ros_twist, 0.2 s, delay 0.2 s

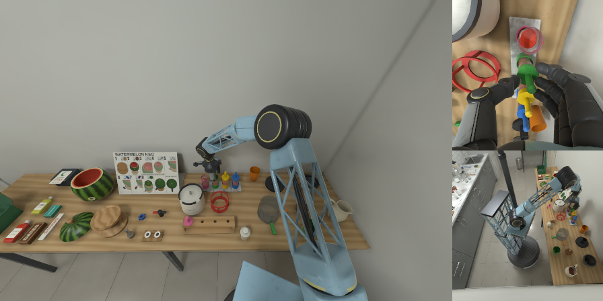R 592 551 147, 17 -3 -98, 91 40 14, 27, tips 0 -26 176, 30 23 178, 0 24 178, -30 24 178. Base. Head 22 41. Camera 18 235 933, 70 28 -66, 37 -93 0

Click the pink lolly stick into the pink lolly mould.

twist: {linear: {x: -0.001, y: 0.002, z: 0.069}, angular: {x: 0.00, y: 0.00, z: 0.00}}
gripper: {position: 0.027}
thumb: {thumb_x: 0.000, thumb_y: 0.000, thumb_z: 0.000}
index: {index_x: 0.000, index_y: 0.000, index_z: 0.000}
middle: {middle_x: 0.000, middle_y: 0.000, middle_z: 0.000}
ring: {ring_x: 0.000, ring_y: 0.000, ring_z: 0.000}
cmd_vel: {linear: {x: 0.000, y: 0.000}, angular: {z: 0.00}}
head: {pan: 0.00, tilt: 0.00}
